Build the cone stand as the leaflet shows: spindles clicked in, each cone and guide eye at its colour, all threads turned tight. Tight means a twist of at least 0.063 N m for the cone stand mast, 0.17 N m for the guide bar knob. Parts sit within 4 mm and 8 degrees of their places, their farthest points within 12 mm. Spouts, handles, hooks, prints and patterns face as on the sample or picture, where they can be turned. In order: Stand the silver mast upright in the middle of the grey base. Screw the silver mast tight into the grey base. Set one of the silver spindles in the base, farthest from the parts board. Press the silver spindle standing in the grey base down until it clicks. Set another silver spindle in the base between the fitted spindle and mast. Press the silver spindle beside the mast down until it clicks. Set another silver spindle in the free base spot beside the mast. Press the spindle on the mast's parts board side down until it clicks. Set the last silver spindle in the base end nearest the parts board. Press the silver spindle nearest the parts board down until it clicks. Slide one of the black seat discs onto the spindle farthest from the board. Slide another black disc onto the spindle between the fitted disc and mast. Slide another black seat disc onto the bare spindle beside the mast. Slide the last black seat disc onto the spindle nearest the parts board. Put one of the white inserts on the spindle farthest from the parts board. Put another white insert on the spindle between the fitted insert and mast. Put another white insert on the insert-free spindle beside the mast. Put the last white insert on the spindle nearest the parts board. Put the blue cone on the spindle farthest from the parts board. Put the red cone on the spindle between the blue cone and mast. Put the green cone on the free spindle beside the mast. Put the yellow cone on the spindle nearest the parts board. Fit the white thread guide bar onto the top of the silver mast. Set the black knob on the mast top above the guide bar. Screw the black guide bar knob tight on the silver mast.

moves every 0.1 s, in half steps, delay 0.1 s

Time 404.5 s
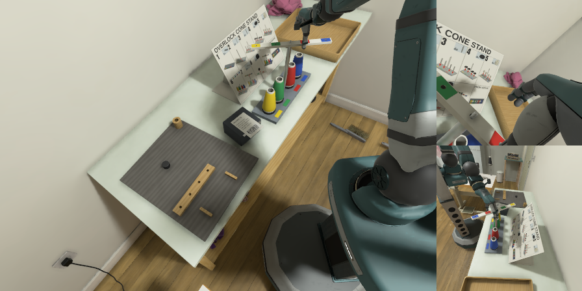C557 R562639461499598521493479598089t515495624i521599625m504600625e573542351

R508502517500502500500
R507500519
R505498520
R503500519
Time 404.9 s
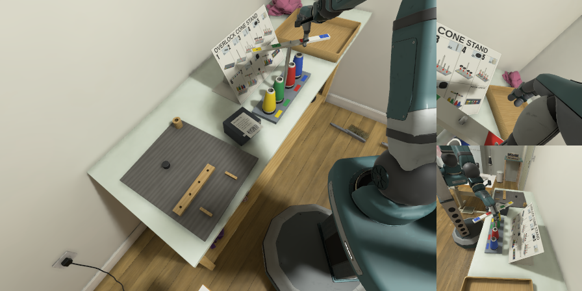C557 R564639465499598520494480598090t515495624i521599625m504600625e574544353

R501500519
R499500518
R497500518
R497498518
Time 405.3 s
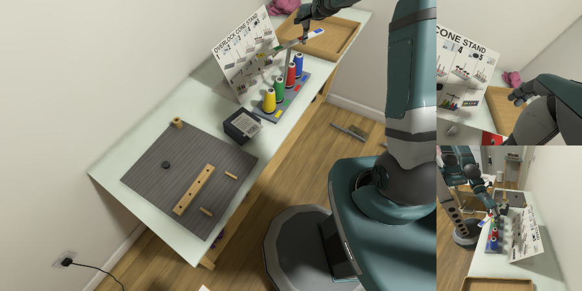C557 R564639469499598520494480598090t515495624i521599625m504600625e574546356

R496500515
R495500511
R495500509
R495498509
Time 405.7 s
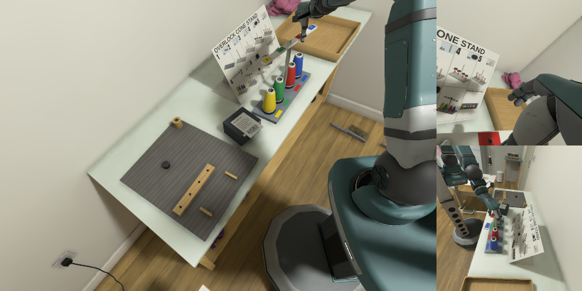C557 R563639473499598520494480598090t515495624i521599625m504600625e573548358

R495500509
R496500507500498500500
R496500507
R497500505
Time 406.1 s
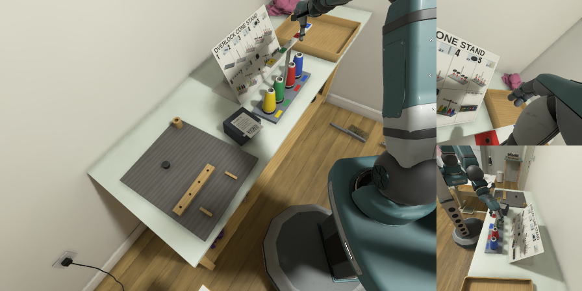C557 R562639475499598520493480598090t515495624i521599625m504600625e573549359

R497500503
R497500503
R497500503
hold
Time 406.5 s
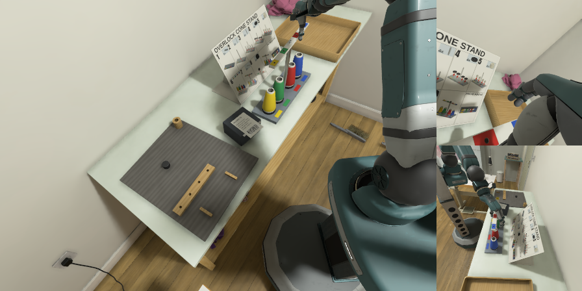C557 R561639475499598520493480598090t515495624i521599625m504600625e573550360

hold
R503498497
R504498493
R503500495
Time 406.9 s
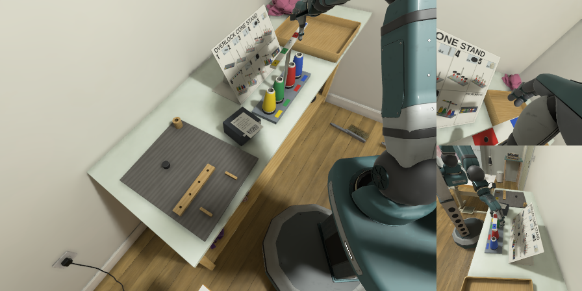C557 R562639475499598520493479598090t515495624i521599625m504600625e573550360

R502500499500500500500
hold
hold
R501480498
R499460498t500507500i500493500m500494500
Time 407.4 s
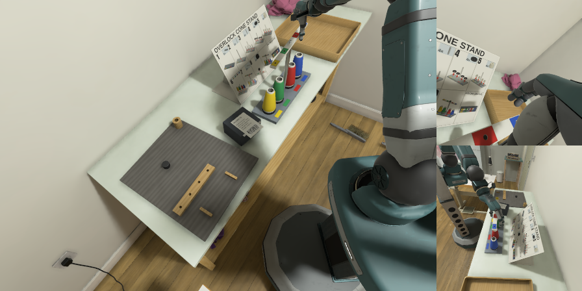C557 R562639475499598521493479598090t515495624i521599625m504600625e573550360

R495444497t500513500i500487500m500488500
R489438493500498500500t500513500i500487500m500488500
R478446482498496499500t500512500i500487500m500488500
R463460469498494499500t500513500i500487500m500488500
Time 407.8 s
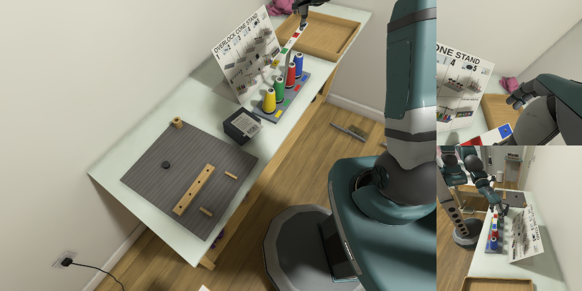C557 R561628474499598521493479598068t515505624i521588625m504589625e573546355

R443480456498490499500i500495500m500489500
R430496446498488499500t500503500i500495500m500495500
R421510440496486499500t500502500m500496500
R418520437496484499500i500498500m500499500
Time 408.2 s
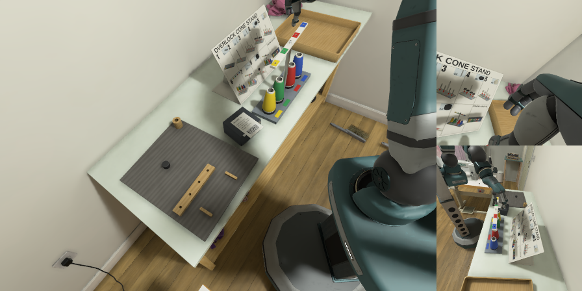C557 R550623465498598519486481597045t515517624i521578625m504577625e570540348

R416526436496484499500t500505500i500496500m500498500
R416528436496484499500t500501500i500499500
R416530436496482499500t500505500i500496500m500497500
R416530436496482499500t500499500i500501500m499500500
